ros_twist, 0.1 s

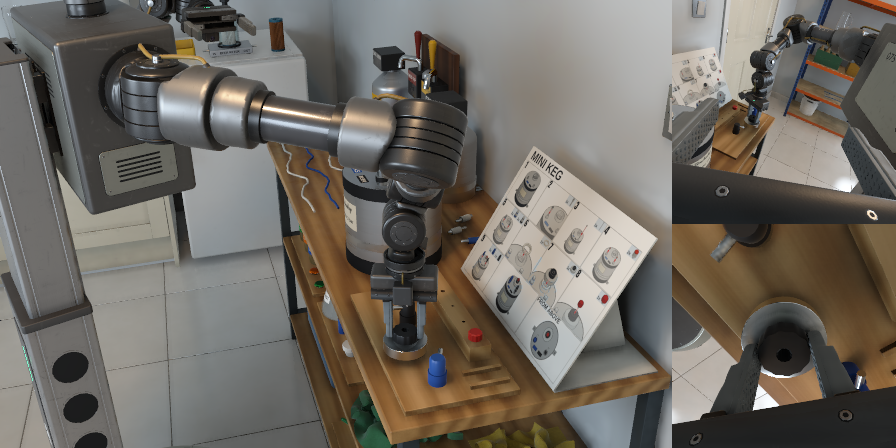R 404 -377 64, 0 0 -100, 77 -64 0, 43. L 377 229 487, -4 -99 -11, -100 3 7, 110. Camera -233 -1286 833, 44 78 -45, 86 -51 -5

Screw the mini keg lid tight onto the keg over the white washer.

right_twist: {linear: {x: 0.075, y: 0.094, z: 0.191}, angular: {x: 0.01, y: -0.01, z: 0.32}}
right_gripper: {position: 0.033}
left_twist: {linear: {x: 0.000, y: 0.000, z: 0.000}, angular: {x: 0.00, y: 0.00, z: 0.00}}
left_gripper: {position: 0.110}
